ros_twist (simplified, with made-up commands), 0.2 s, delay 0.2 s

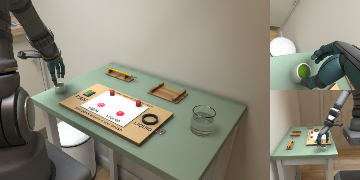R 397 314 860, 0 0 -100, 83 55 0, 44, tips 12 11 105, 20 68 106, 6 68 106. Base. Camera -77 -404 1248, 71 53 -47, 60 -80 1

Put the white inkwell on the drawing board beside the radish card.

twist: {linear: {x: 0.003, y: 0.003, z: -0.031}, angular: {x: 0.00, y: 0.00, z: 0.00}}
gripper: {position: 0.054}
thumb: {thumb_x: 0.000, thumb_y: 0.000, thumb_z: 0.000}
index: {index_x: 0.000, index_y: 0.000, index_z: 0.000}
middle: {middle_x: 0.000, middle_y: 0.000, middle_z: 0.000}
cmd_vel: {linear: {x: 0.000, y: 0.000}, angular: {z: 0.00}}
